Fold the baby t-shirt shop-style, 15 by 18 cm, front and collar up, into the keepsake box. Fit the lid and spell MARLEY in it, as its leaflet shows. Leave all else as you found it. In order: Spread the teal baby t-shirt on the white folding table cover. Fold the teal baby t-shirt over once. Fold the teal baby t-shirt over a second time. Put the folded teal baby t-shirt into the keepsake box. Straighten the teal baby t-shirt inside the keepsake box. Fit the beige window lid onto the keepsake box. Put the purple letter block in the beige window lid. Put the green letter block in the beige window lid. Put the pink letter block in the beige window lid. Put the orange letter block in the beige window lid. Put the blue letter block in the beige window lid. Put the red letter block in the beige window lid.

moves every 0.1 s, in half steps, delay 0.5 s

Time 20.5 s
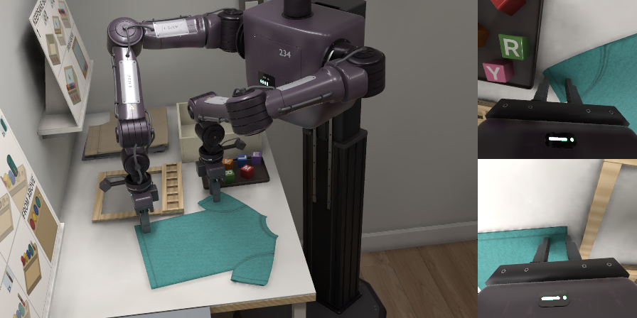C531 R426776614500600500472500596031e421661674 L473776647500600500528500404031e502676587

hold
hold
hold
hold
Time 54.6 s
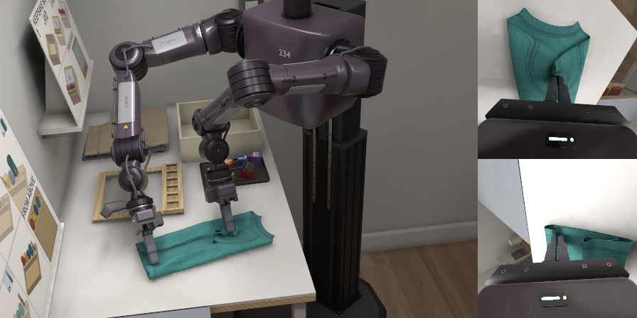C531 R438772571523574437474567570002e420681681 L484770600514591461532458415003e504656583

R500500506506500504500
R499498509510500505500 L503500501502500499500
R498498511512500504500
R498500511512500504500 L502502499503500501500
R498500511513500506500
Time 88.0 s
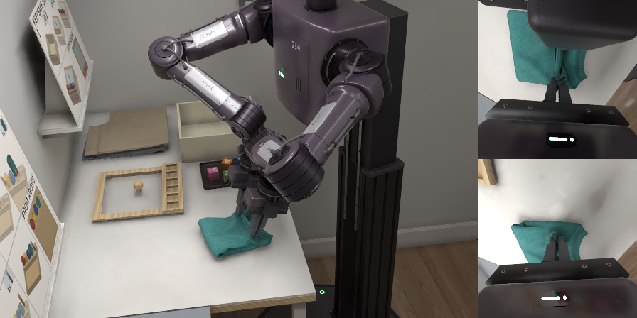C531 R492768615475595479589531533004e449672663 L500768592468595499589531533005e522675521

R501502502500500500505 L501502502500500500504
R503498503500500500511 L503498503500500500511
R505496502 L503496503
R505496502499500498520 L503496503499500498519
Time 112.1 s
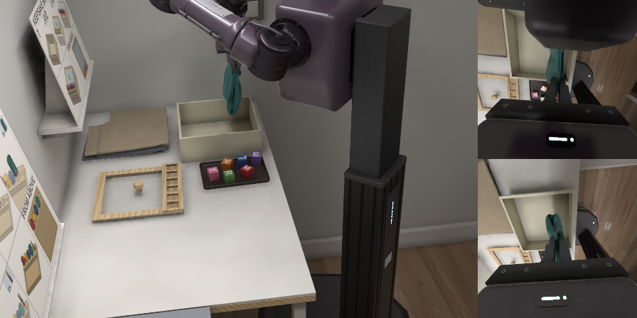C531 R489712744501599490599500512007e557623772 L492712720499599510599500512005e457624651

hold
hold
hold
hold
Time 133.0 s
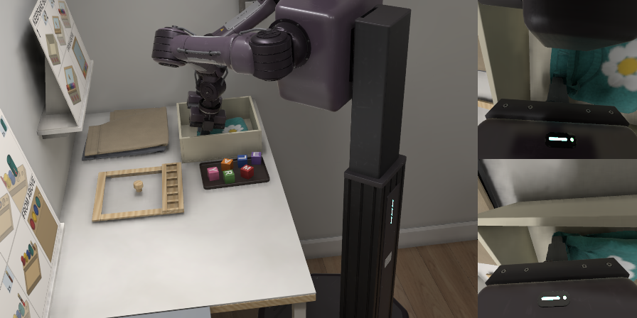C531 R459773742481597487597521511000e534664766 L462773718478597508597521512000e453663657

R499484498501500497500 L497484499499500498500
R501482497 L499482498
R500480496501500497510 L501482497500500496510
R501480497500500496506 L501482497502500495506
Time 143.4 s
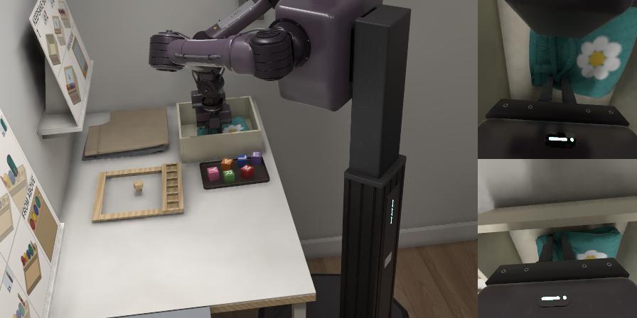C531 R467772745501600491599500512014e529662762 L472772719499600509599500512015e451664653

R499500498500500500500 L499500498
L497500499e502492506
R499500498e490498491 Le502494506
hold
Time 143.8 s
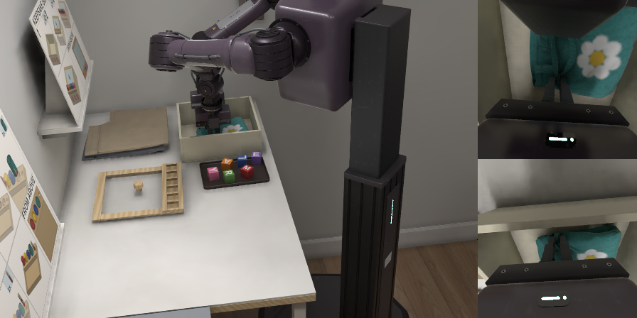C531 R467772745501600491599500512006e529662761 L471772719499600509599500512005e451664652

hold
hold
L501498497
hold
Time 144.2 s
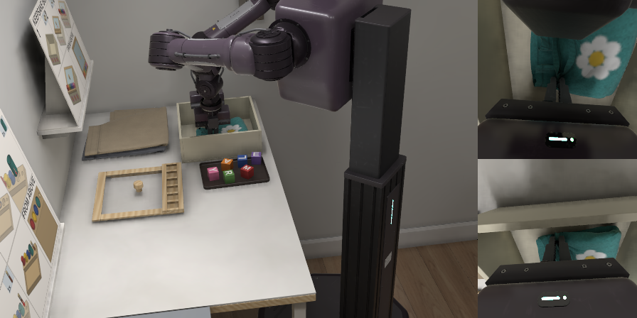C531 R466772745501600491599500512006e528662761 L471772719499600509599500512005e451663653

hold
L501500497
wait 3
R499496498 L499496498
R499492498 L499494498
R499490498 L499490498
R499488498 L499488498
R497486499 L497486499
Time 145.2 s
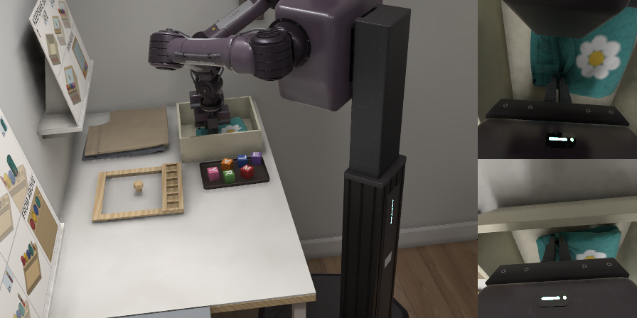C531 R466772745501600491599500512006e528661761 L471772718499600509599500512005e451663653

R497486497 L497486497
R499486496 L497486497
R499486496 L497486499
R499488498 L499488498
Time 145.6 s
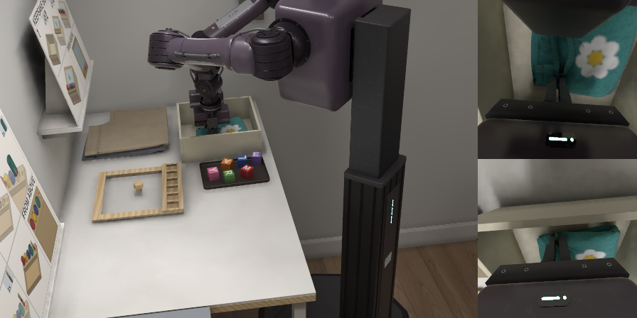C531 R466771745501600491599500512006e528661761 L470771718499600509599500512004e451662652

R500492500 L499492498
R502496499
hold
hold
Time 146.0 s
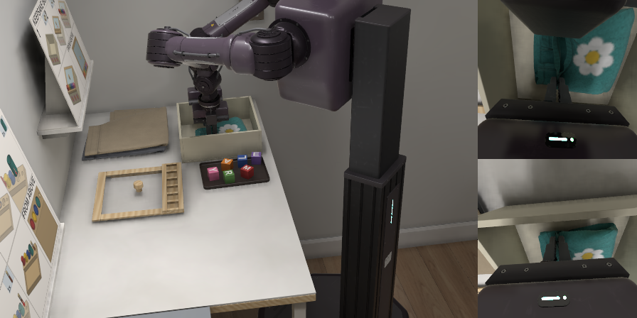C531 R465768744501600491599500512005e528659761 L470768718499600509599500512004e450661651

hold
hold
hold
hold
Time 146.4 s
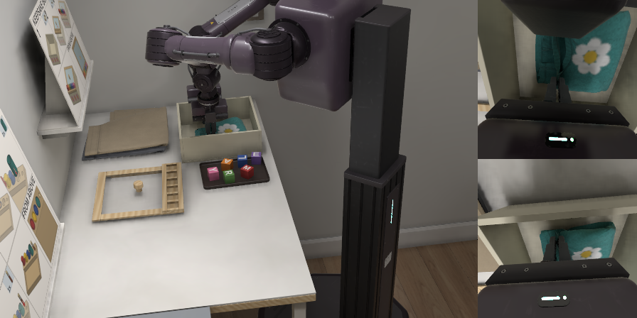C531 R464767744501600491599500512005e528659761 L469767718499600509599500512004e450660651

L501498497
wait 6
R501496497 L501496497
R501492497 L501494497
R499488498 L499490498
R499488498 L499488498
R497488499 L497488499
R497490499 L497490499
R495492498 L497492497
R495494498 L497494497
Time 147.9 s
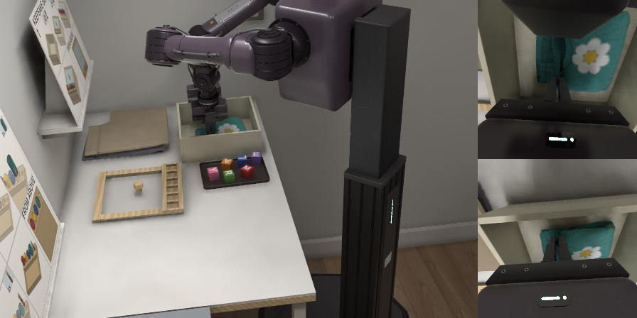C531 R464766744501600491599500512005e528658761 L469766718499600509599500512004e450660651

R495494498 L494496496
R494496496 L492498497
R492498497 L490498497
R492498497 L490498497
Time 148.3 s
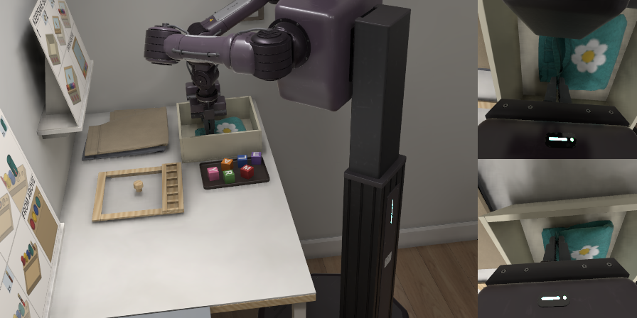C531 R464764744501600491599500512005e528657761 L468764718499600509599500512004e449659650

R495498498 L492498497
R497498497 L495498498
R499498498
hold
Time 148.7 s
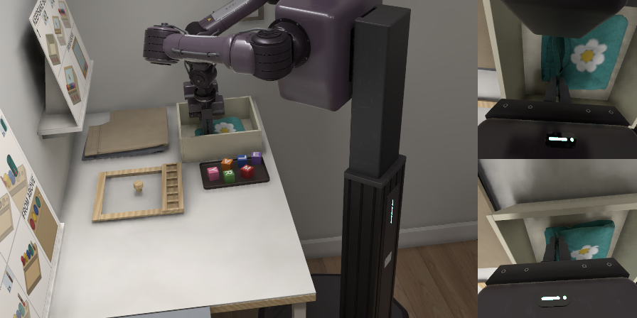C531 R462763744501600491599500512005e527657760 L466763718499600509599500512004e449658649

R502498499
hold
hold
R501498497500500504500 L501498497499500503500
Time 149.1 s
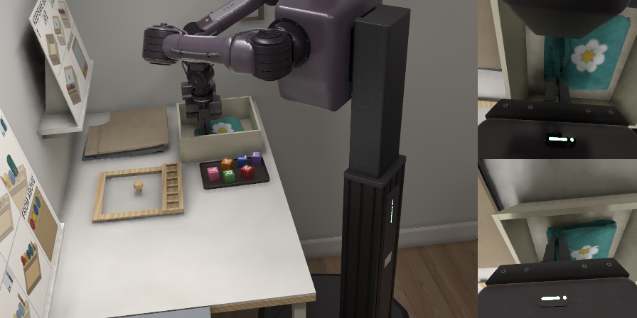C531 R460763744501600491599500512005e525657758 L465763718499600509599500512004e448658649

R499498498499500509500 L499498498498500507500
R500498500500500511500 L497498499498500511500
R500500500499500513500 L497498499499500515500
R499498498498500516500 L497498497498500518500
R499498498498500518500 L497498497498500518500
R497498497497500520500 L497498497496500519500
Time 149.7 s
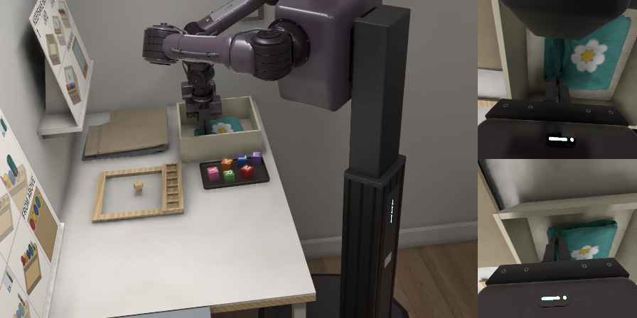C531 R460763744499600491599502512005e526657759 L464763718497600509599502512004e449658649

R497498497497500520500 L497498497497500520500
R497498499499500520500 L495498498497500520500e518496530
R497498499498500518500 L495498498498500518500
R497498497496500519500 L497498497498500518500
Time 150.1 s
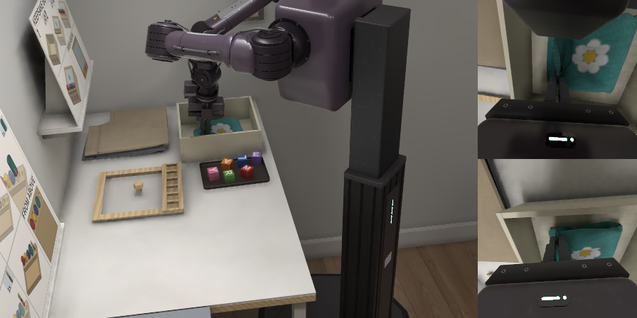C531 R459763744489599490598513512005e531657764 L463763718486599507598513512004e450657652

R497498497496500519500 L497498497499500520500
R497496497498500518500 L497498497496500519500
R497496499499500515500 L497498497498500516500
R499498498499500513500 L497498497499500513500
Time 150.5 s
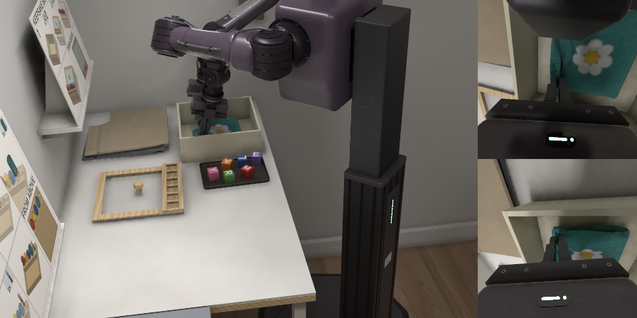C531 R458763744474596489595527511005e538658770 L462763718472596505595528511004e453656658

R500498496499500509500 L499498496499500509500
R500498496500500504500
hold
hold
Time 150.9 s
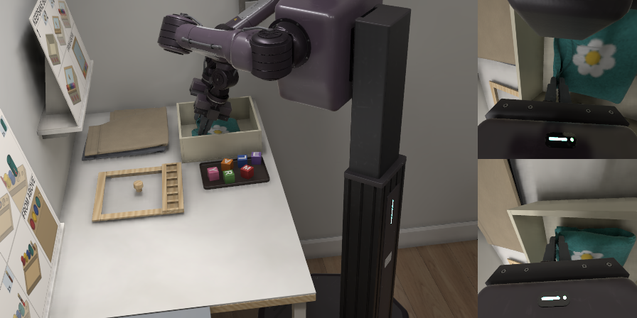C531 R457762744461591487591540511005e545660774 L461763718459591504591541511004e458657663

hold
hold
L500498496
hold
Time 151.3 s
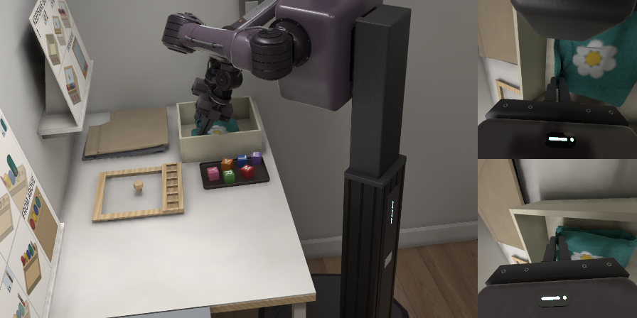C531 R457762744456589486589545511005e548661775 L461763718454589503589545510004e460657666

R500498496
hold
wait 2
R501498497500500500540 L501498497500500500540
R501498497500500500540 L501498497500500500540
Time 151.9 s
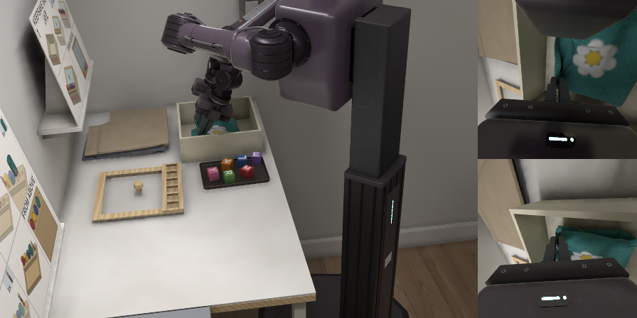C531 R457762744456589486589545511005e548661775 L461763717454589503589545510004e460657666

R501498497500500500540 L501500497500500500540
R501498497500500500540 L501500497501500502540
R499498498501500502540 L501498497501500502535
R499498498501500502533 L501498497500500500500
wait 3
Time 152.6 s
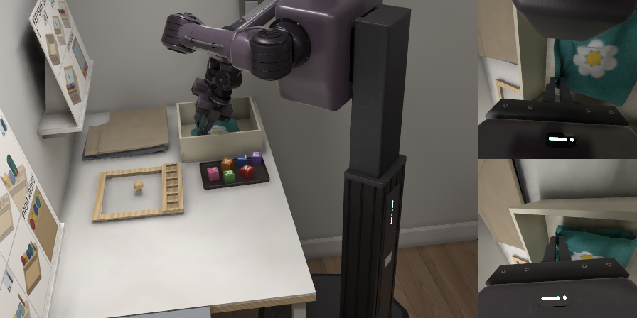C531 R457762743456589486589545510005e548661775 L461763717454589503589545510015e460657666

hold
hold
hold
hold
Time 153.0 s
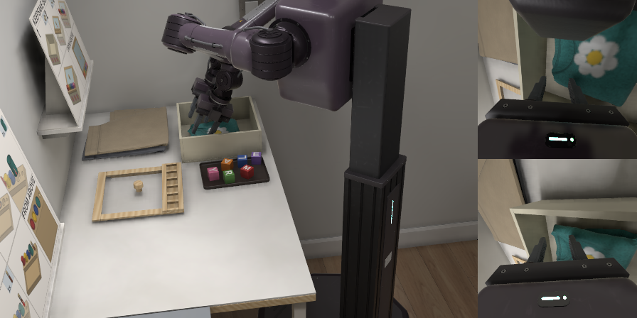C531 R457762743456589486588546511045e549662775 L461763717454589503588546510050e460657666

hold
R504494499501500497500 L501494497
R506486498500500496500 L503484497500500496500
R507476497500500494500e490480497 L507474497502500493500
R507468497501500491500 L510468498503500490500e489474487
R508462499502500489500 L508464499502500489500e487472483
R508462499503500486500 L506462498501500487500
R507464497502500484500 L505464496501500485500
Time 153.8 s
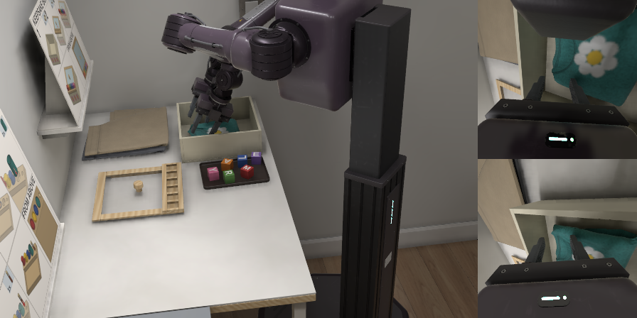C531 R457762744457589486589545511050e548661775 L461762717454589503589545510050e460657666

R504464499502500484500 L506466498502500484500
R504466499502500484500 L504468499502500484500
R506468498502500484500 L504468499502500484500
R506470498502500484500 L506470498502500484500
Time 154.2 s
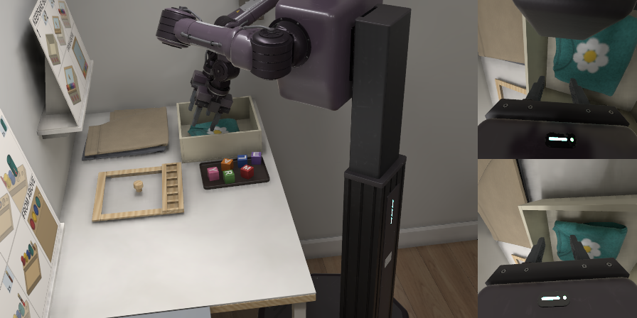C531 R459755744463592487592538511050e547655775 L463755717461592504592538511050e457652663

R506474498502500484500 L506474498502500484500
R503478497501500487500 L506478498501500487500
R503484497500500489500 L504484499501500491500
R504490499502500493500 L504490499502500493500
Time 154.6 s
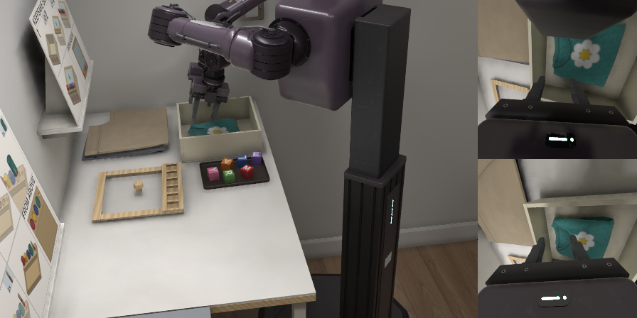C531 R460748744475596488596527511050e543650773 L464748717473596506596527511050e453648656

hold
R502498499
hold
hold
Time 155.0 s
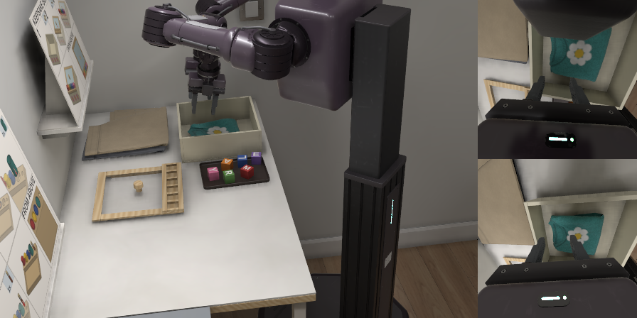C531 R460743744485598489598516511050e539646770 L464742717483598507598516511050e450646651

R506498493500504500500 L495498491
R511496489501510497500 L489496483499500498500
R516496485501514497500 L484494476499500496500
R517496483501516497500 L480494471496500495500
R521496481500518496500 L476494466495500493500
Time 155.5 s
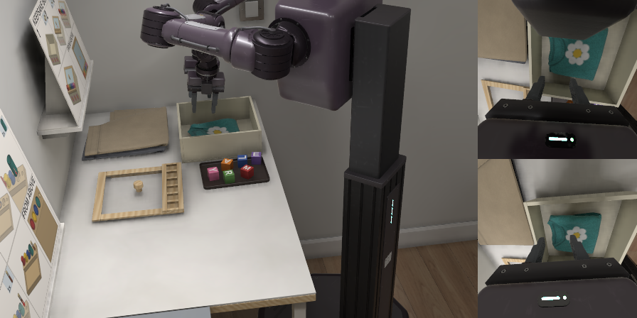C531 R461742744487599490598514512050e537645768 L465742718485599507598514511050e449646649

R522496479500520496500 L473494463497500493500e488492464
R525496475502522495500 L471494458497500493500
R529494474502526495497 L467494453497498493500
R529494470502530495500 L465496449496498491500
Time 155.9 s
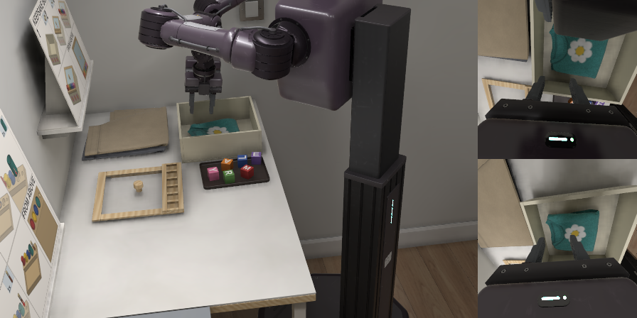C531 R462741742488599491599513505050e538645769 L462741715487599507599512511050e447646646

R533498468502532493500e491498493 L465498449495500491500
R532498466502532493500e488500492 L464498452495500493500
R533496468502532493500e488504492 L463500450498500494497
R535498467502532493500e487496490 L463502450
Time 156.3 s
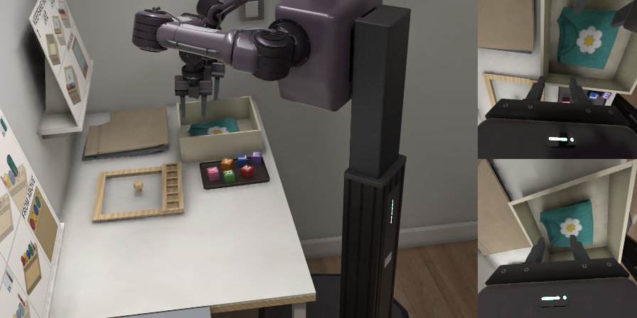C531 R467741738490599494599509490050e538646769 L456740707492600504599507511050e445644638

R534498466502532493500e483486485 L463502448
R532496466502532493500e484492487 L460504447498500501500
R532498466502532493497e484494487 L460508447
R532500466500532496500e489484489 L460510447
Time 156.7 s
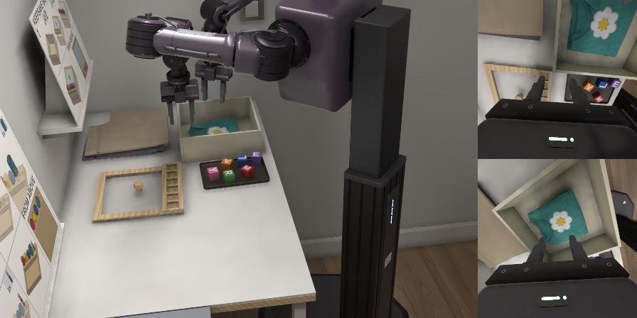C531 R473740731493600497594505467047e538646769 L448740696498600501599501512050e442644627

R530500467499532498500e491482488 L460510447500502500500
R531500464500532500500e493494492 L463512450
R531500464500534500500e495506498 L466514451
R531502464500534500500 L467516453
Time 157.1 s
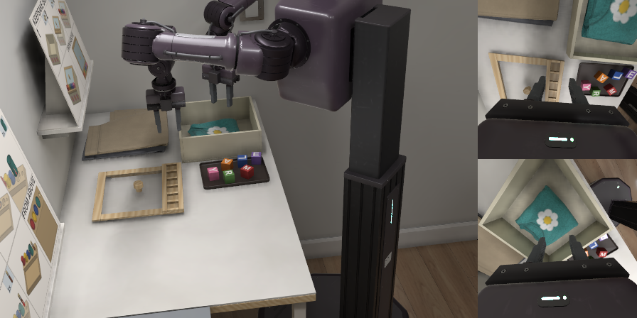C531 R480740724498600500584501445047e536644767 L439741685500600500599500511047e441644616

R531504464500532500500 L468518455
R531504462498532501500e487504488 L472520460
R529504465500534500500e486488486 L476520464
R529504465500534500500e487494488 L480524471
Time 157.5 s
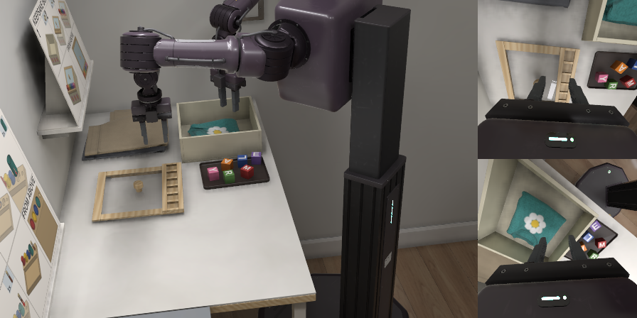C531 R486740717500600500568500427044e534641765 L430744674500600500599500510047e442645607

R529506465500532500497e485510489 L484526476
R528508468500532500500e486516491 L489528483
R526510468498532501500 L493530488
R523508472498532501500 L496526489
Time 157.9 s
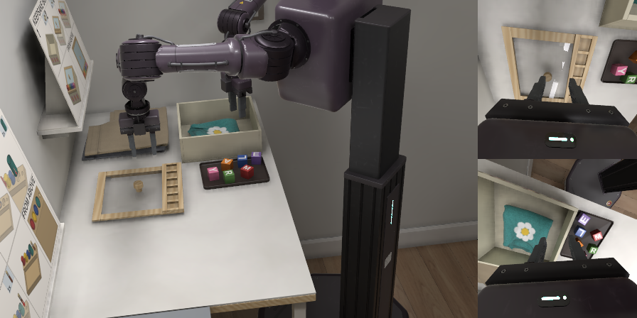C531 R493741708500600500547500412044e532643764 L423748664500600500599500510047e443647600

R519510478500528500500 L497518493
R516520481500520500500 L500510496
R515532483500514500500
R512540487500510500500
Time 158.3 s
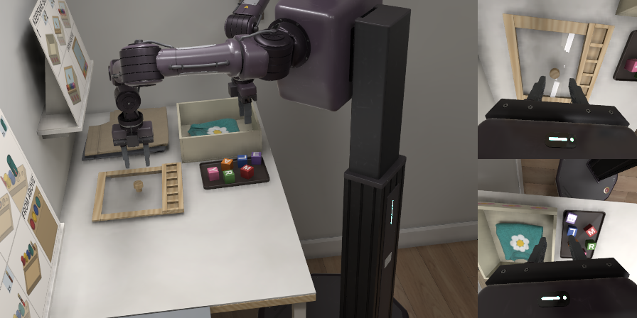C531 R498742701500600501524501403041e528644761 L418754658500600500599500510047e443649598

R511546489500508500500
R509542490500508500500 L503498501
R508534493500506500500
R505518496e495504498
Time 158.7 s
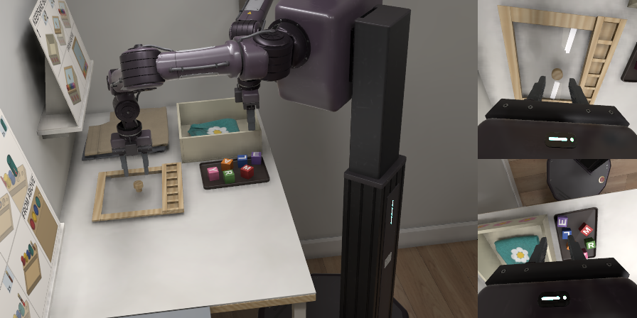C531 R502746695500600500504500400041e526648759 L417759657500600500599500510047e443651598

Re500498500 Le499498509
hold
R503498501
hold
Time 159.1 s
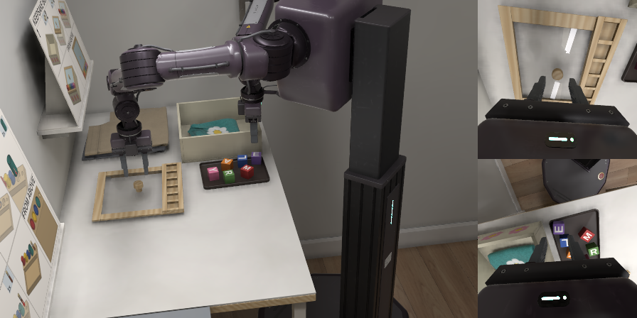C531 R504755693500600500496500400041e523655756 L417759657500600500599500510047e443651598

hold
R503498501 L504498500
R503498503 L505498502
hold
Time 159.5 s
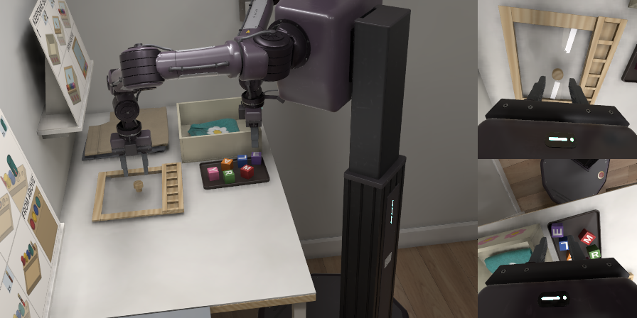C531 R504757692500600500495500400041e523656756 L417759657500600500599500510047e443651598

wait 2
R502506499 L502502499
R504512499500502500500 L502508499
R504518500 L503516501
R503522501 L503518501
